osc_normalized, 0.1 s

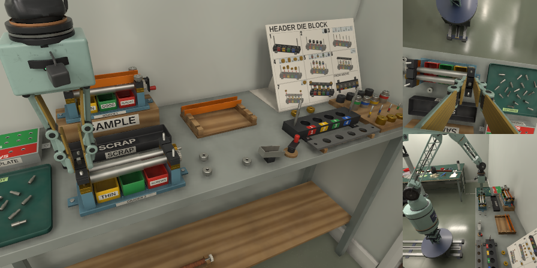R 729 254 117, 0 0 -100, 0 100 0, 21. Base. Camera 235 219 472, 75 -36 -56, -42 -91 3

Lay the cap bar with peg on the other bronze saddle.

[0.001, 0.000, -0.003, 0.000, 0.000, 0.000, 0.86, 0.000, 0.000, 0.000]
